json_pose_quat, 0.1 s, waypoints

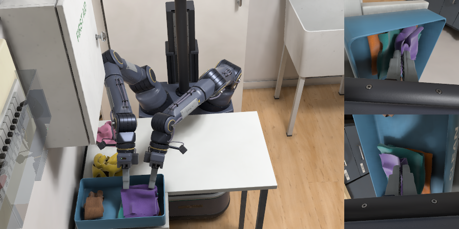R 708 -244 959, 61 -5 -79, -79 3 -61, 3. L 713 -152 960, 59 -25 -77, 80 5 60, 3. Base. Camera 1709 -53 2169, -75 -1 -66, 3 100 -5
{"right": {"position": [0.708, -0.244, 0.959], "rotation": [0.213, -0.654, 0.685, -0.241], "gripper": 0.003}, "left": {"position": [0.713, -0.152, 0.960], "rotation": [0.314, 0.677, 0.653, 0.134], "gripper": 0.003}, "base": [0.000, 0.000, 0.000]}

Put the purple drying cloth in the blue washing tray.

{"right": {"position": [0.698, -0.245, 0.944], "rotation": [0.186, -0.663, 0.693, -0.215], "gripper": 0.000}, "left": {"position": [0.703, -0.150, 0.947], "rotation": [0.285, 0.686, 0.661, 0.109], "gripper": 0.000}}
